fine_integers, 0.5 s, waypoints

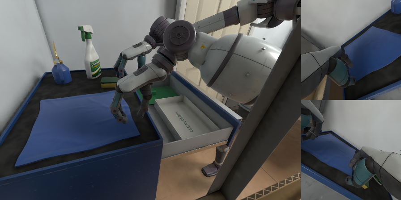R 789 -165 243, 20 0 -98, 98 1 20, 36, tips 21 30 154, 30 86 155, 6 86 155. L 839 74 226, 8 6 -99, -100 -2 -8, 35, tips 21 -30 153, 30 -85 155, 6 -85 154. Base. Camera 926 425 507, -33 -78 -53, -93 36 5
78949,-16458,24313,20995,21212,2114,3560,2147,3026,15351,3004,8633,15474,570,8618,15460,83864,7369,22555,-21723,21288,-155,3459,2125,-3029,15315,2964,-8521,15462,581,-8536,15446,0,0,0

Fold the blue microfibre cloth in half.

85663,-16974,19508,21559,22039,892,3568,2160,3021,15356,3006,8633,15477,571,8620,15465,85023,7446,19490,-21699,21277,-214,3432,2149,-3061,15323,2961,-8539,15466,650,-8574,15429,-4,2,0
